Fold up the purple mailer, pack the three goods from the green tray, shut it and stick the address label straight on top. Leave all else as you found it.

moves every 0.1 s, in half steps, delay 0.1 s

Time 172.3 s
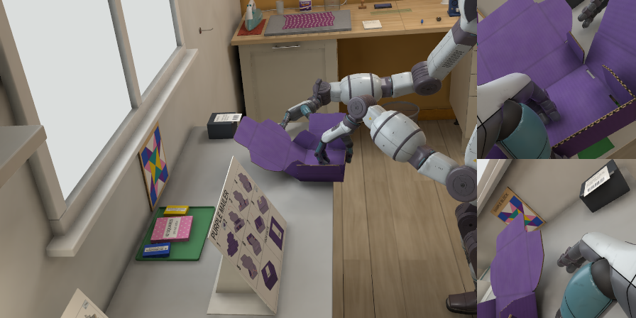C529 R530767785496526404402516508119t521486652i530630654m506630655e671740822 L561774725509600499597491479062t522483654i530404654m506398654e653755639

R486500457489492484500
R486496461493492480500
R488496465493492480500
R488494463493490480500
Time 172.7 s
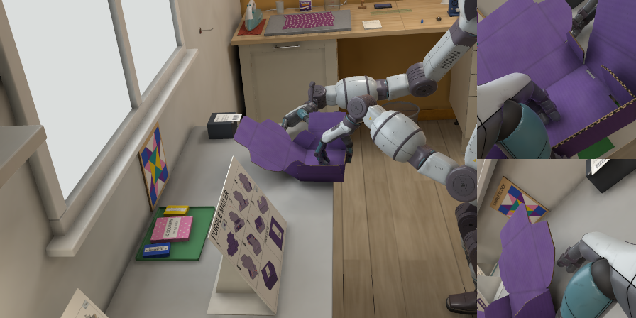C529 R529766776504518402404528501119t521486652i530630654m506630655e665740819 L561774725509600499597491479062t522483654i530404654m506398654e653755639

R488494463493490480500
R492494464495492482500
R509496474498494492500
R525494485500498502500
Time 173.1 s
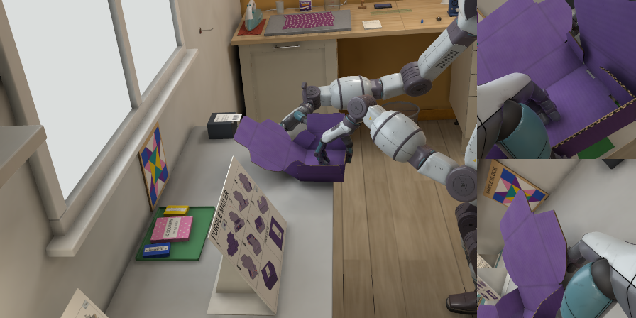C529 R528764768513512402408540493119t521486652i530630654m506630655e659737817 L561774725509600499597491479062t522483654i530404654m506398654e653755639

R534496490500500506500t501500500
R535496488500500506500
R533496486500500506500e541510514
R533498486500500504500e541508514
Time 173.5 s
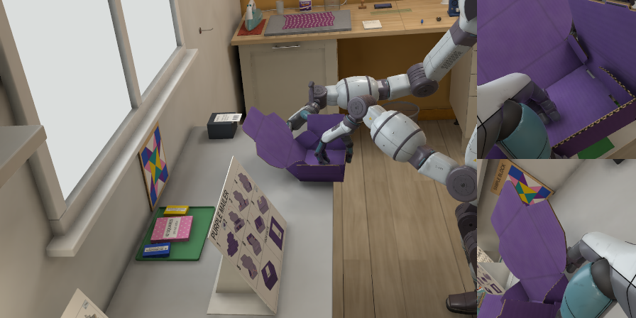C529 R535762765513513402407536493119t522486652i530630654m506630655e665740819 L561774725509600499597491479062t522483654i529404654m506398654e653755639

R531496489500500504500
R532496489500500506500
R530498489
R525498487500500504500
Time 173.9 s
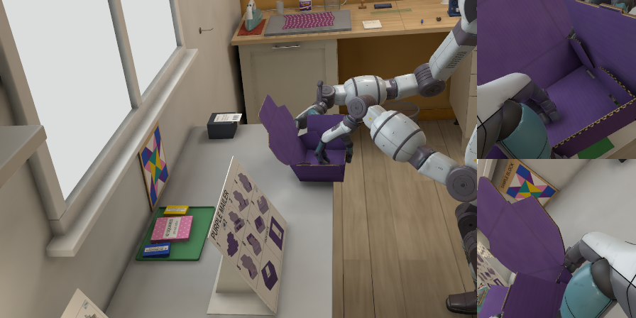C529 R542761763512515402405532494119t522486652i530630653m506630655e674742821 L561774725509600499597491479062t522483654i529404654m506398654e653756639

R522498489500500504500
R520498491500500504500t500501499
R518500493
R514500493500500502500t500501500
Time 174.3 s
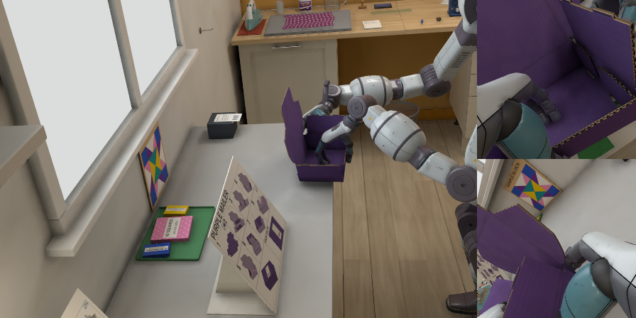C529 R547760761511516402405529494119t522487652i530630653m506631655e680743822 L561774725509600499597491479062t522483654i529404654m506398654e653756639

R508502496t500501500
Rt501503500
Rt501504501
Rm500497500
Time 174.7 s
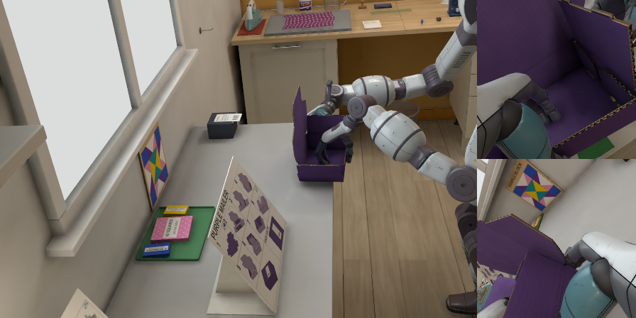C529 R549760760511516402404529494119t522489651i530630653m506632654e682744822 L561774725509600499597491479062t522483654i529404654m506398654e653756639

hold
hold
R496504490502502500500m500496501
R495504482502506500500
R497504476502508500500
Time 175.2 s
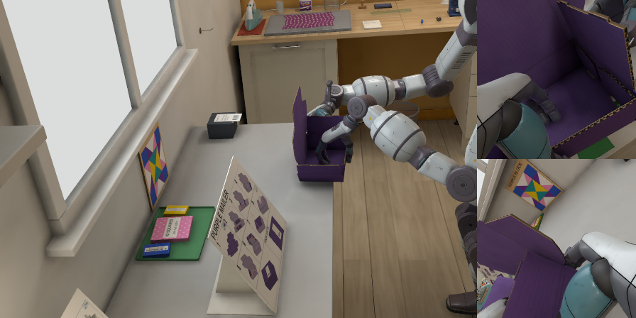C529 R549760759510516402404528495119t522490652i530630654m506631654e682744822 L561774725509600499597491479062t522483654i529404654m506398654e653756639

R497506474502508500500
R495508470502506502500t500502500m500497501
R493508468502506502500
R493510468502506502500
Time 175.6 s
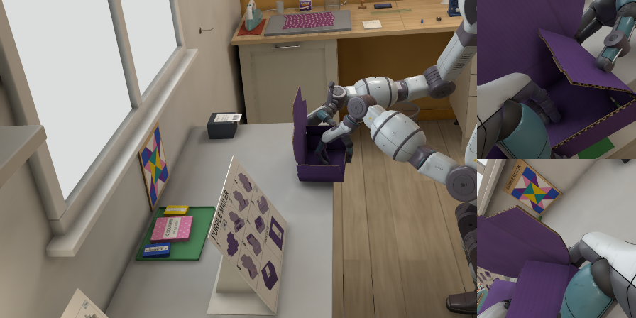C529 R548761756506518402404527499119t522489651i530630654m506630654e684745821 L561774725509600499597491479062t521484654i529404654m506398654e653755639

R493512470502506502500
R491514474502504504500
R491512476t497502501
R493510482500502504500m500501499
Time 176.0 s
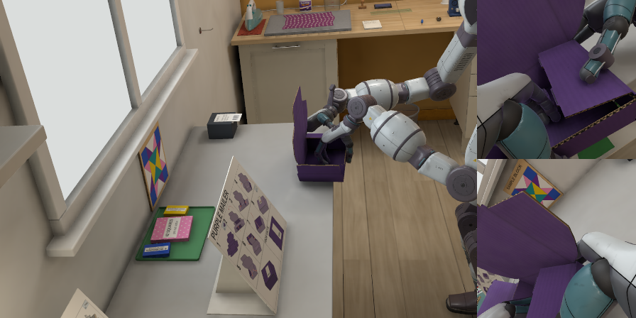C529 R547761751503519402404526502119t524489651i530630653m506629655e683746818 L561774725509600499597491479062t521483654i529404654m506398654e653756639

Rm500502499
Rt496503500
hold
Rt496504500
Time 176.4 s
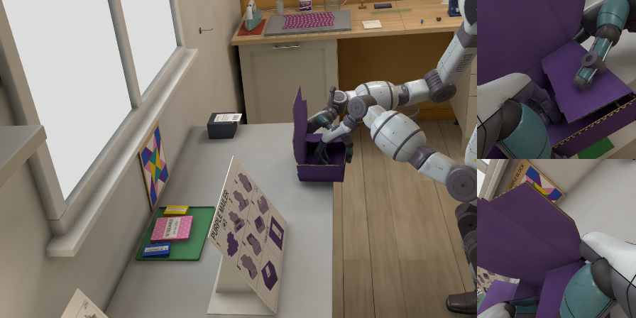C529 R546762749503519402403524502119t523489652i530630653m506629654e683747817 L561774725509600499597491479062t521483654i529404654m506398654e653756639

Rt497503500
Ri500499500
Rt497502500
hold
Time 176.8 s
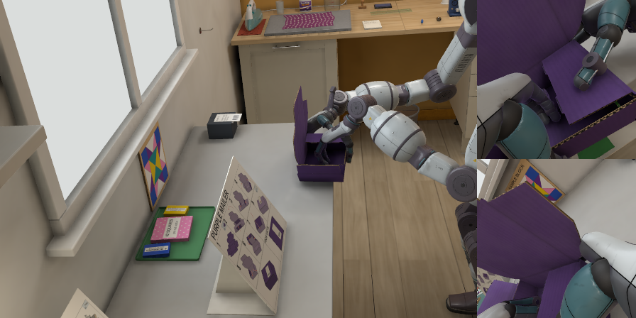C529 R546762749503519402403524502119t522490652i530630654m506630654e683747817 L561774725509600499597491479062t521483654i529404654m506398654e653756639

hold
Rt497502500
hold
Ri500501500
hold
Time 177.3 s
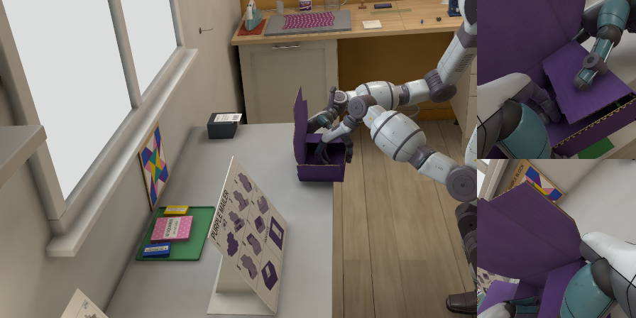C529 R546762749502519402403524502119t522490651i530629653m506630654e683747817 L561774725509600499597491479062t521483654i529404654m506398654e653756639

hold
hold
Ri500499500 L502494498
L504464498t500495499i500501500
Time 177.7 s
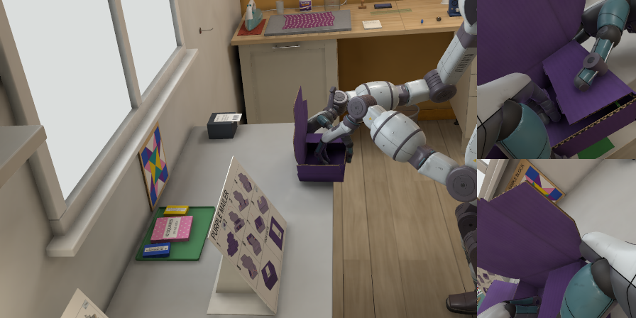C529 R546762749503519402403524502119t522490651i530631653m506630654e683747816 L561774725509600499597491479062t521483654i529404654m506398654e653756639

Rt497502501i500499500 L502430498t500491499i500505499m500501500
L502414502500504498500t500489499i500507499m500503500
L500434506502512500500
L498468504502510500500t500504500i500496501m500505500
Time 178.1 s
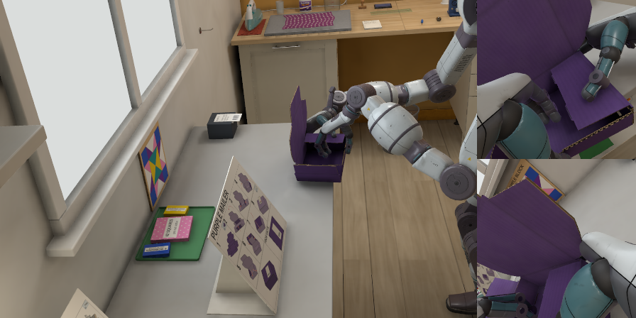C529 R545762749502519402403524503118t522491652i530629653m506630654e683747817 L562762725511599498597489478055t521477653i530407654m506397655e648754642

Li500495501m500506500
Lt500507501
R500500500 L500500500500500500500
hold
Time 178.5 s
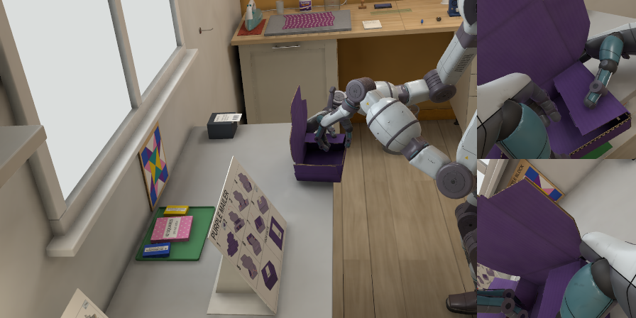C529 R546762749502519402403524503118t522491652i530629653m506630654e683747817 L561757726511599499596489473056t521480653i530404655m506403655e646753642

Ri500499500
Rt498502500i500498500
Ri500497501
Ri500496501
Ri500495501
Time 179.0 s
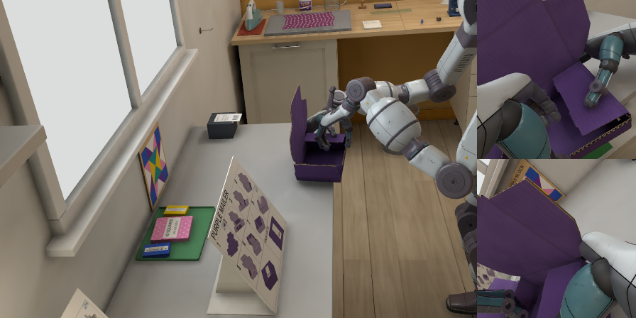C529 R546762749502519402403525503117t522491652i530627654m506630654e683747817 L561757726510599499596490473056t521480654i530404655m506403655e646753642

R502506500i500495501 L502510498498496498500e498498496
R502508500i500495501 L502518494496490496500e494496490
R504510500i499494502 L496498500502504500500e487492483
Ri499493502 L491464514510528508500
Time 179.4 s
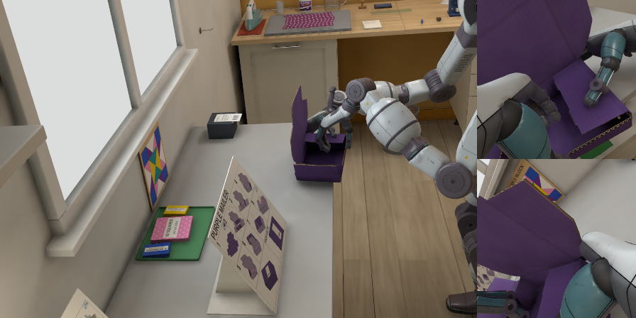C529 R546762749502519402403524503115t522491652i530624655m506630654e683747816 L562759725512599498597488477056t521480654i530404655m506403655e645752641

Ri499493502 L489452525515546513500
L487466527517552515500
L485478527519554517500
Ri499495501 L483482527521554517500
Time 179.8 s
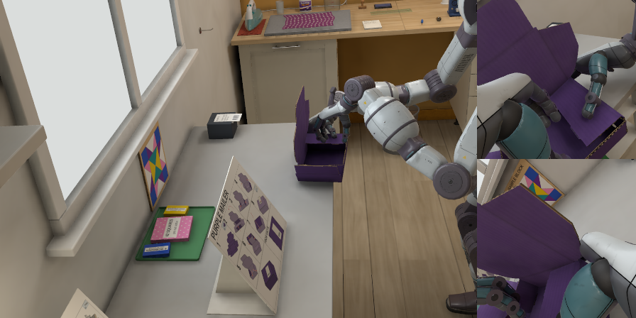C529 R546763749502519402403524503113t523491652i530620656m506630654e684747816 L559751730504600504587499450056t521480654i530404655m506403655e641749634

L483484527521554515500
Ri499496500 L483484527521554515500
R500502500i500498500 L483484527521554515500
Ri500498500 L483484529521554515500
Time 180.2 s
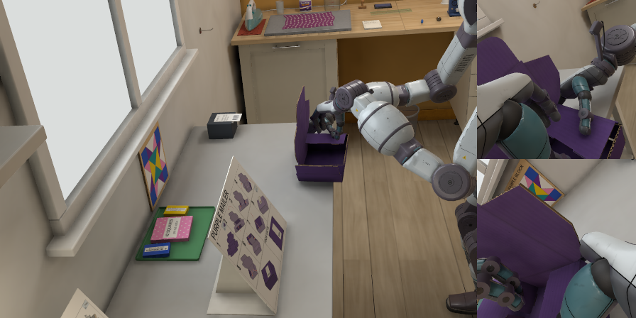C529 R546763749502519402403524503113t523491652i529618656m506630654e684747816 L555747736496598517560516421056t521480654i530404655m506404655e636745626

Rt496502500i500499500 L481486529523554515500
L482490533523552513500e468482509
L484502543527550511500e471492531
L487512557530550509500e474498551
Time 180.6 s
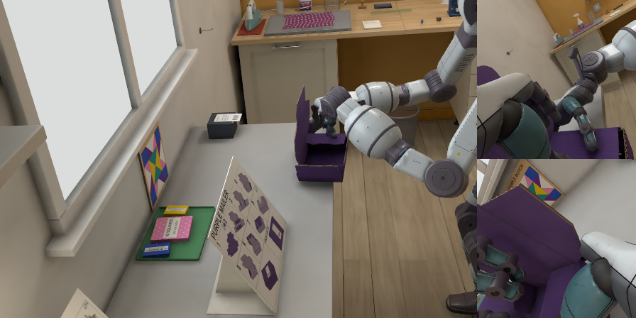C529 R546763749502519402403524503113t522491652i529618656m506630654e684747816 L551744743495594533523533409056t521480654i530404655m506404655e629740624

L490526549524538505500e484504553
L493532532514520501500e496506540
Rt498502500i500498501 L499538516506508500500e507510522
Ri500497501 L500536506e508510510
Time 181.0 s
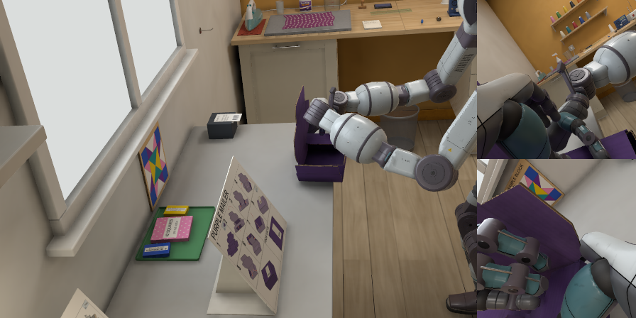C529 R546763749502519402403525503113t522491652i530618656m506630654e684747816 L550748753502587549497549413056t521480654i530404655m506404655e626740633

R503500512 L500524502e508506502
R503496526
R504492542500500500500t499501501i499496501
R507490554t501496500
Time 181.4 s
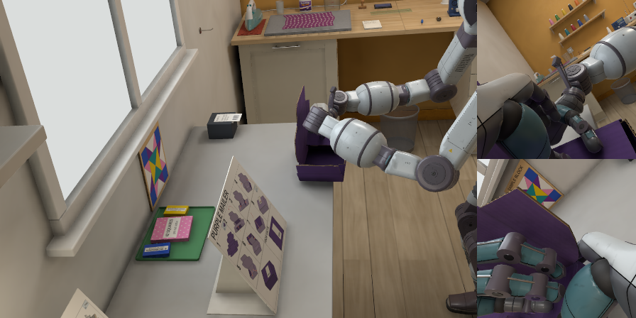C529 R546763751502519402403524503110t520493652i530617656m506630654e684747817 L550753754502587550496550413055t522480654i530404655m506404655e627741635

R507482566t501494500i499499500
R507474574t501494499i500502499
R508472582i500504499 L500502500t500502499
R510472582i500504499
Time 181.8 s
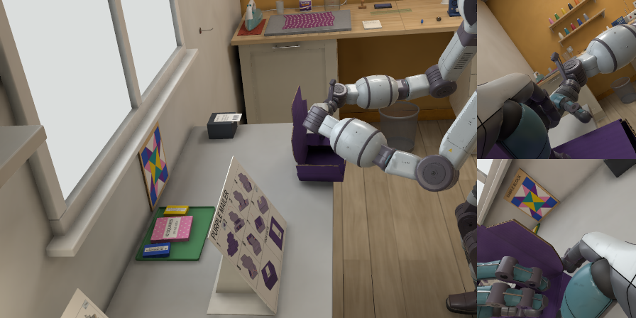C529 R548759765502519402403524503116t521487652i529616657m506630654e686744823 L550753754502587549496550413055t522479654i530404655m506404655e627741635

R510470590502498502500i501509498 L504512500494502502500
R513466598504496508500i501510498 L508524502486506507500t499502500
R514468587511490520500 L510532502480508509500
R519480559520482533500i500504499 L510534504478508509500
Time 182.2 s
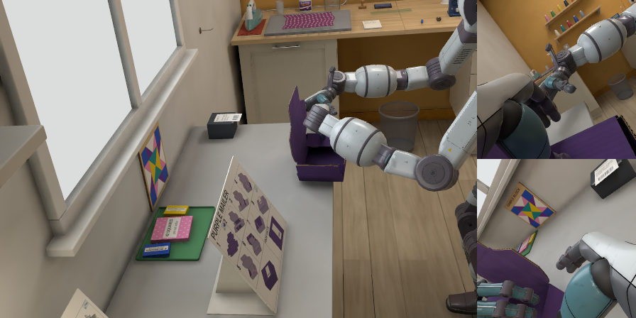C529 R550752784502521402402522502119t521486652i530626655m506630654e688739831 L550755754501589545493545411054t521479652i530404655m506404655e626740634

R521486531526478541500 L510534502476508511500t500504501
R521490517528476545500 L510534500474508511500t501503501
R523490513528476545500 L510532502472508511500
R522492509526476543500 L512532503470506511500
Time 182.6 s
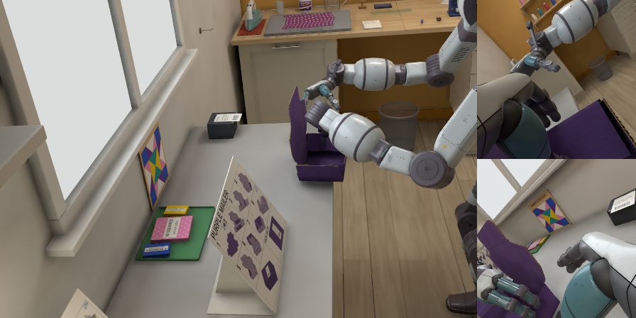C529 R555749793508539408401494489119t521486652i530630654m506630654e688737834 L552762753496596529485528405058t520482653i530404655m506404655e622737634

R522494509526478543500 L512530503469504513500
R522494507526478543500 L514532501469506513500t502499500
R524496507528476543500e504494510 L510522500478504509500t502498500
R524494507528476543500e507492512 L504510500
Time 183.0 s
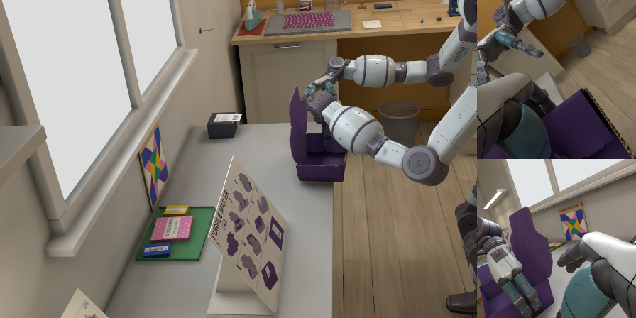C529 R560749795506559419411467470119t521486652i530630654m506630654e689737834 L555769753488599507479504402059t521483653i530404655m506404655e617734636

R524494507526476543500 Lt502498500
R524494507526478543500 Lt502497500
R526496505526478543500
R526496507528478543500
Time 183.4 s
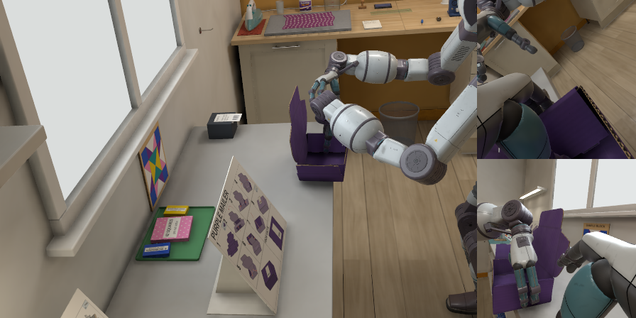C529 R565748797496575434432450447119t521486652i530630654m506630654e691736835 L555770753486599503478500402058t521482653i530404655m506404655e616733637

R526496507528476543500
R526496507526476541500 Lt501498500
R518500505517484529500
R506500502
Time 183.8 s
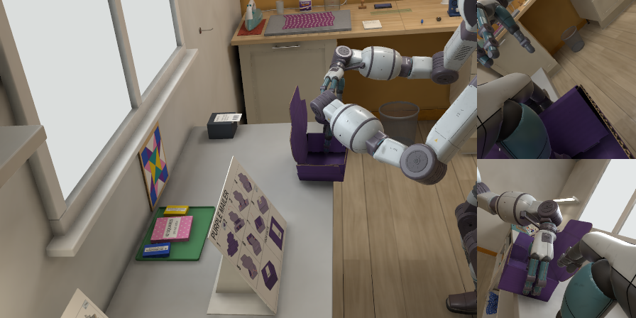C529 R570747799480583448460445427119t521486652i530630654m506630654e695736837 L555770753487599503478500402056t522481653i530404655m506404655e616733637

R500500500502498500500
Lt500498500
hold
hold
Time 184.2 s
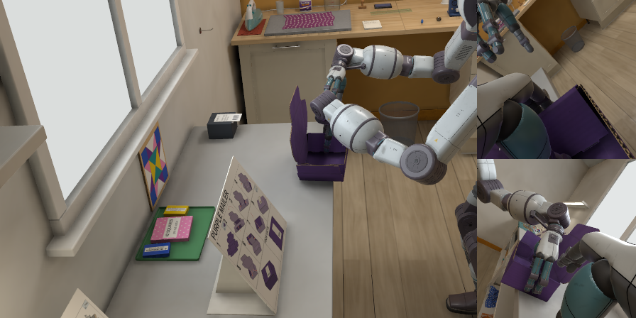C529 R570747800478584450465446424119t521486652i530630654m506630654e696736837 L555770753487599503478500402056t522480653i530404655m506404655e616733637

L500500502502500500500t499500500i500504500m500503500
L500500504506502500500i500506500m500505500
L502502506508502498500m500505500
L502502506506500498500i500506500m500505500
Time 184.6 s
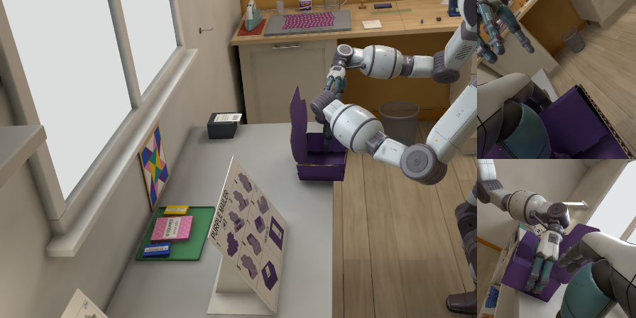C529 R570747800478584450465446424119t521486652i530630654m506630654e696736837 L555770753487599505478502403053t521480653i530407655m506406655e616734637

L502502506506500498500i500506500m500505500
L500502506508502498500i500506500m500505500
L500502506508502498500i500500499m500505500
L500502504506500500500m500505500
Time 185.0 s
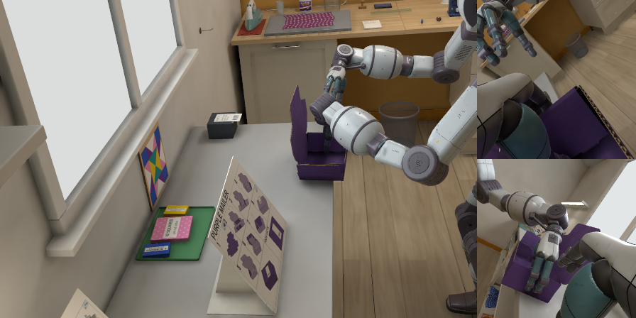C529 R570747800478584450465446424119t521486652i530630654m506630654e696736837 L556770754488599510477507403048t521481653i530413655m506412655e618735637

L500502504506500500500i500498500m500502500
L502502504508502498500t501486499i500510499m500503499
L502500506508502498500t502473495i500518496m500506497
L500502506506500498500t503465492i500523494m500511496
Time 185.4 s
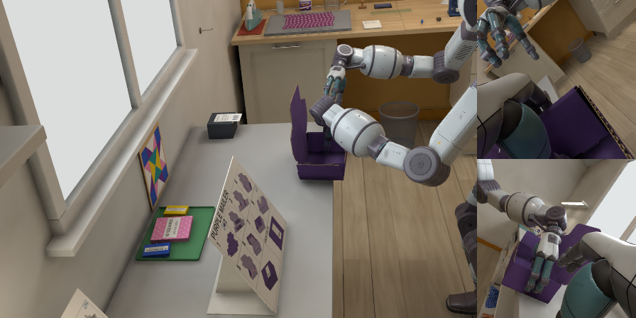C529 R570747800478584450465446424119t521486652i530630654m506630654e696736837 L556770756489598515477512404046t521480653i530414655m506415655e619736637

L500500506506500500500t502474493i500518494m500508497
L502500506t502480494i500519494m500509498
L502498506494500502500t502479494i499520494m500509498
L500498506482498503500
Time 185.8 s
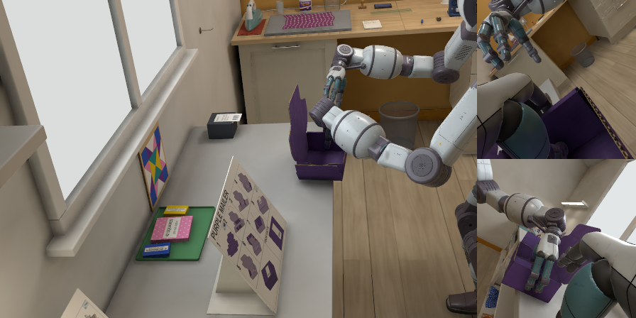C529 R570747800478584450465446424119t521486652i530630654m506630654e696736837 L556771757490598518477516404019t522463651i530424653m506422652e620737637

L500498506476496505500t502476492i499520493m501510497
L502498506474496507500t503474492i500518494m501508498
L502498506474496507500
L500496506476496505500t502479493i500514495m500506499
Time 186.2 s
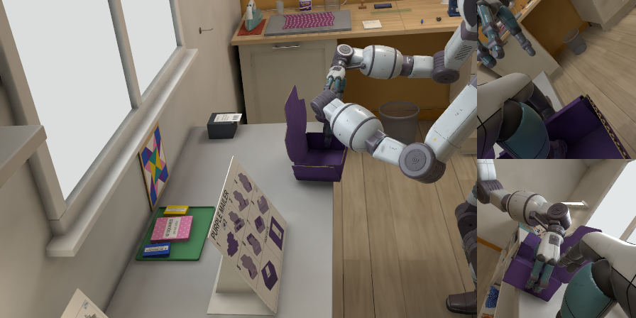C529 R570747800478584450465446424119t521486652i530630654m506630654e696736837 L556771757486599503478500402004t522457650i530434651m506431651e615734640

L500498504484498503500t502478492i499515495m500508498
Lt502476492i499515495m500509498
Lt503474490i499515494m500509497
Lt503472490i499516494m500509497
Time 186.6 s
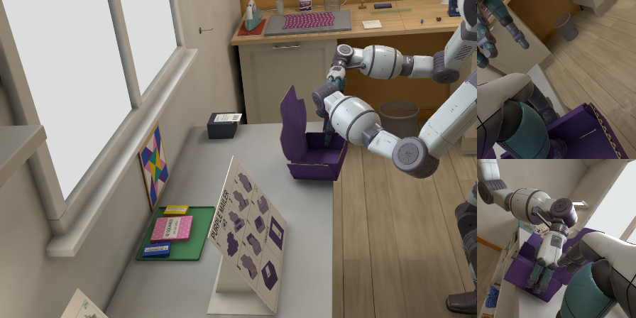C529 R570747800478584450465446424119t521486652i530630654m506630654e696736837 L556770758484598491480488403004t521458651i530435652m506432652e612731644

hold
hold
hold
hold
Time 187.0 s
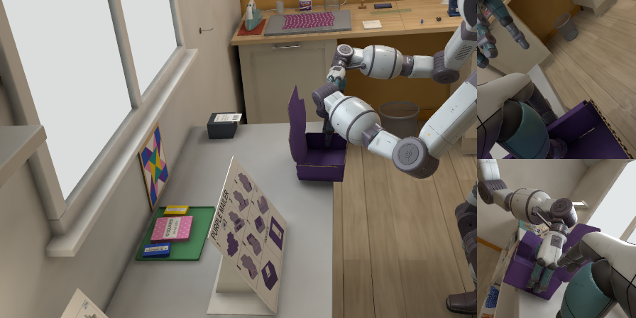C529 R570747800478584450465446424119t521486652i530630654m506630654e696736837 L556770758484598491480488403004t521459652i527435653m506435652e612731644

hold
hold
L498500498t503471489i502517493m501508496
hold
hold
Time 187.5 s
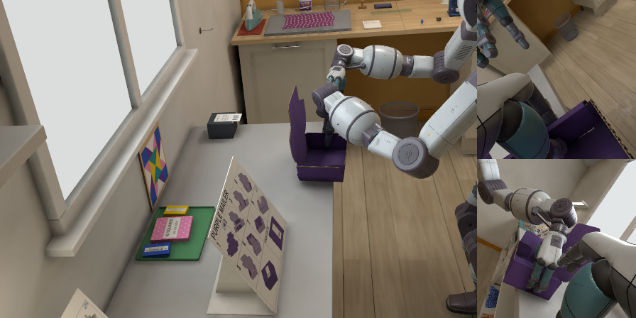C529 R570747800478584450465446424119t521486652i530630654m506630654e696736837 L556770758484598491480488403004t521459652i527435653m506435652e612731644

hold
Li500515493m500509495
hold
hold
